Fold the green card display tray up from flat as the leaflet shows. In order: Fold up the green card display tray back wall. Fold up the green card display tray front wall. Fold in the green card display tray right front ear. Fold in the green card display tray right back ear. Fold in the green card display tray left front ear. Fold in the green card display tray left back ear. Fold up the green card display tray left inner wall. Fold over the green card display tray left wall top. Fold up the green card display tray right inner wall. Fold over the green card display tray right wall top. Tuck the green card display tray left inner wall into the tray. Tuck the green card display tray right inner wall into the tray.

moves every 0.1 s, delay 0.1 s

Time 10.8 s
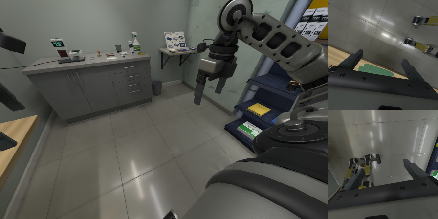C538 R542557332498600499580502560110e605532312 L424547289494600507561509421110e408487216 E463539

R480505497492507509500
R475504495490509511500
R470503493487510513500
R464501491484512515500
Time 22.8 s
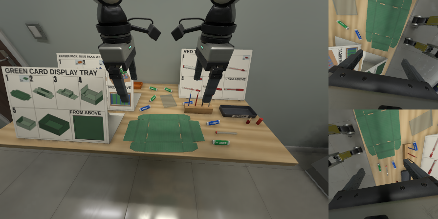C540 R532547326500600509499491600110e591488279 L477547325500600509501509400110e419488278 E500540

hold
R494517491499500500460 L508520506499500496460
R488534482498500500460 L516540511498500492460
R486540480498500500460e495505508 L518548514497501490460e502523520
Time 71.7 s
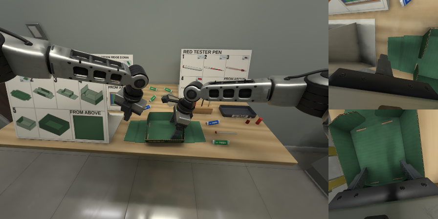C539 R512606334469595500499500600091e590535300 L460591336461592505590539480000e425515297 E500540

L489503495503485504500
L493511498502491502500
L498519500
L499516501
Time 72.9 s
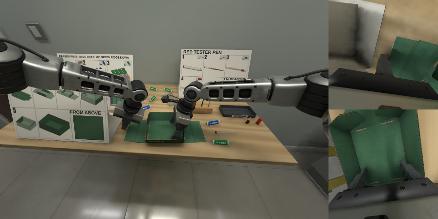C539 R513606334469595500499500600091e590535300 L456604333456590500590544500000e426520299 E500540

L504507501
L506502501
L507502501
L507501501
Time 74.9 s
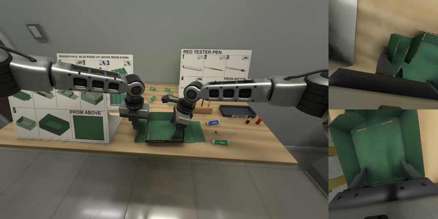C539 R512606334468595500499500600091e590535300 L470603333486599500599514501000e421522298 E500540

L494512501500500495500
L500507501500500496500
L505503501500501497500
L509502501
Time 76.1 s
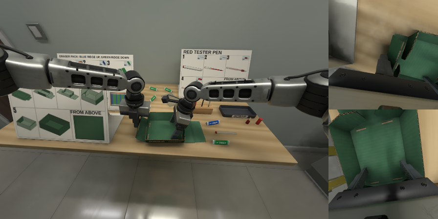C539 R513606334469595500499500600091e591535300 L472599334488599500599512501000e421522298 E500540

L519495501500500500500
L519499501500500500500
L516501501500500501500
L512497501
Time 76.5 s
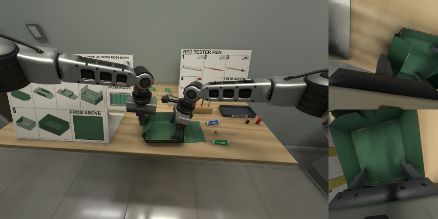C539 R512606334468595500499500600091e590535300 L479596333487599500599513501000e426520299 E500540

L506485501
L500473502500501499500
L496469501499506496500
L495473501499513493500
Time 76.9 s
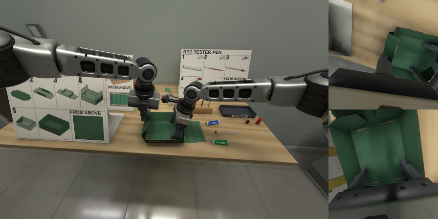C539 R512606334468595500499500600091e590535300 L481586333489599500599511497000e426516298 E500540

L498485502500516494500e486494493
L503497502501517496500
L507502502501517496500
R501510499 L507503502501517496500
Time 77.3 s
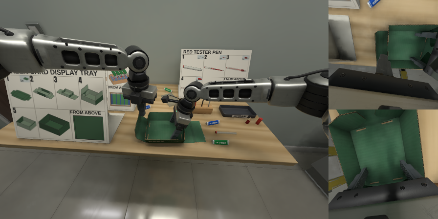C539 R512606334468595500499500600091e590535300 L481582333496600503597504474000e422514296 E500540

R501495499 L506502502502517497500
R502476499 L507502502502517496500
R501460500e505478496 L507501500502517496500
R502459500500501499460e503476496 L506501499502516496500
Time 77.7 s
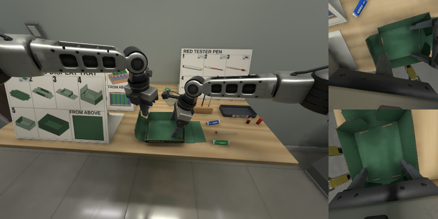C540 R513599333469595499499500600092e591532299 L484582334503600505587500450000e420517296 E500540

R507475501499507498460 L506502501502516496500
R512492501499514497460 L507502501502517497500e498502500
R515500501499517496460 L507501500502517497500
R515501500498517496460 L507501499502517496540
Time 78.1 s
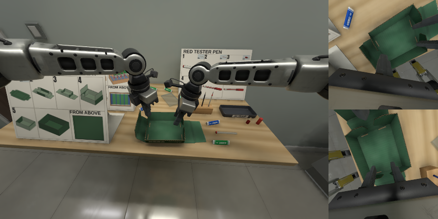C540 R517590334473596503514501599027e593525297 L487583334510599507571498429000e419519296 E500540

R515501500498517496500 L506502500502517496540
R515501501499517496500 L507502500502517496540
R514501501499517496500 L507501500502516496540
R514501500498516496500 L506501500502516496540
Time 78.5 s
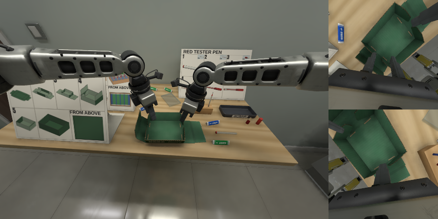C540 R523590334480598507539502592000e596522296 L490583334518598506549496413054e418522296 E500540

R515501500498516496500e502493497 L506502500502517496523
R515501500499517496500e503492496 L507502500502517496500
R515500500499517496500e502493497 L507501499502517496500
R515500500498517496500 L506501499502517496500
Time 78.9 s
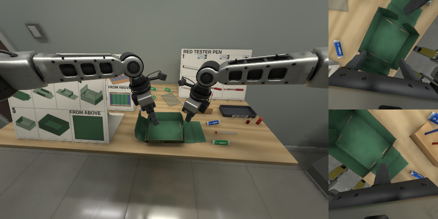C540 R530590334488599509562500579000e597519294 L493584334525597504525497403092e417525296 E500540

R515500500498517496500 L506501499503516496500
R515501500498517496500 L506504499502515497500e501504501
R514501500499516496500 L504517500501510498500
R515500500499516496500 L502533500
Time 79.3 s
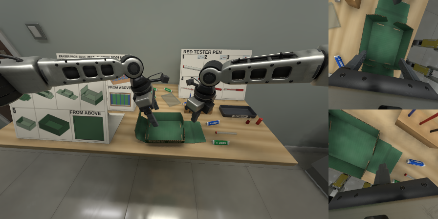C540 R537591334496600509580498560000e598518293 L496585333531595500502500400092e417528296 E500540

R515500500498517496500 L500540500
R515500499498517496500 L500538500
R514500499499517496500e500495498 L500529500
R515500499499517496500e499494498 L500521500e502506501
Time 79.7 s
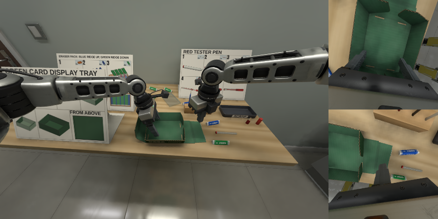C540 R543590334504600506593494537000e599517292 L496602333531595500500499400092e418536297 E500540

R514500499498517496500 L499517500
R514500499498517496500 L500515500
R515501500499516496500 L500513500
R514504501499515496500
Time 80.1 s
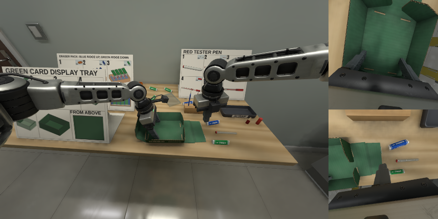C539 R551590334512599502599488509000e599515292 L496606334532595500500500400091e418538298 E500540

R509515501499510498500
R502525501
R500520501499500500500
R500509501
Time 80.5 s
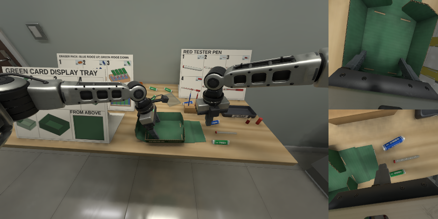C539 R553597334514599500599486501000e599518293 L496606334532595500500500400091e418538298 E500540

R500503501
hold
hold
R501514501e498502502
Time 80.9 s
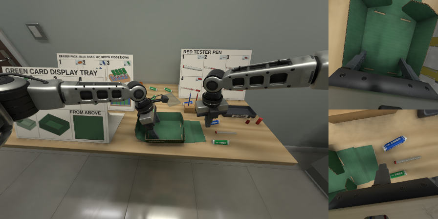C539 R553598334514599500599486501000e599518294 L496606334532595500500500400091e418538298 E500540

R501525501
R499523501
R498514502
R496507502
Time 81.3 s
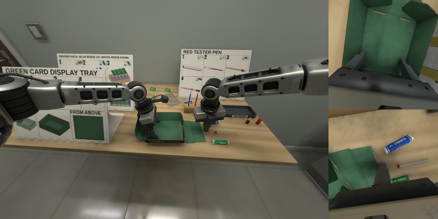C539 R552607334514599500599486501000e597522295 L496606334532595500500500400091e418538298 E500540

R495502501
R493502501
R493502501
R495498501
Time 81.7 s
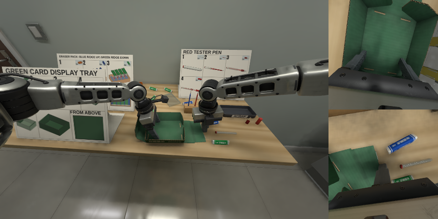C539 R551607334515599500599485500000e596522296 L496606334532595500500500400091e418538298 E500540

R494493501
R493489501
R490488501
R487487501
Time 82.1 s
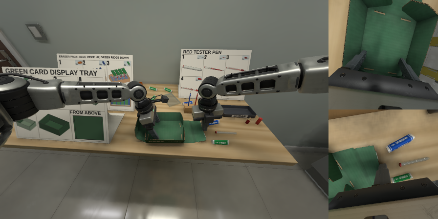C539 R550603334516599500599484501000e596521296 L496606334531595500500500400091e418538298 E500540

R486487501
R485489501
R485493501
R484502501
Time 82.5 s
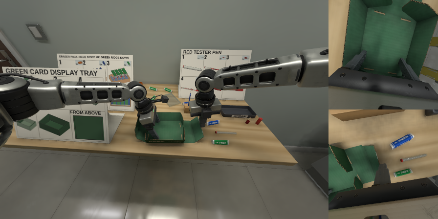C539 R546597334515599500599485501000e594518296 L496606334532595500500500400091e418538298 E500540

R483509501e488501506
R485512501
R488509502
R493510501
